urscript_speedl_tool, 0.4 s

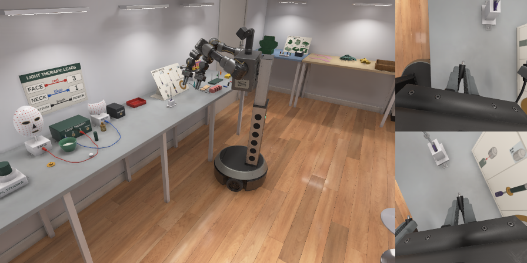R -118 759 2284, -29 92 -28, -69 1 72, 13. L 5 769 2198, -29 92 -28, -68 1 74, 13. Base. Camera 909, 1 49 87, 100 -1 0

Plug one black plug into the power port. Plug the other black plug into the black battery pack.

speedl(in_tool([-0.003, 0.017, -0.230, -0.28, -0.05, 0.65]), a=5) # right
rq_move(255) # right
speedl(in_tool([0.072, 0.005, -0.190, -0.29, -0.06, 0.65]), a=5) # left
rq_move(254) # left
set_base([0.000, 0.000, 0.000])
